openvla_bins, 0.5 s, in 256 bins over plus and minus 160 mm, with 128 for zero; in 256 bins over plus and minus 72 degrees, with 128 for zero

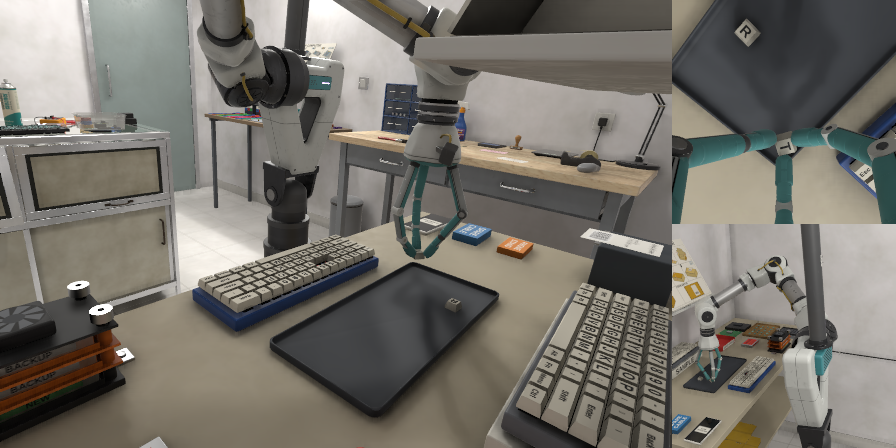R 138 41 662, -6 94 32, -87 -21 44, 15, tips 0 -14 199, 12 7 199, -12 7 199. Base. Camera 300, 7 -94 -33

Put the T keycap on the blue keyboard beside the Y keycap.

87 125 117 132 66 107 18 128 128 128 128 128 128 128 128 127 128 128 128
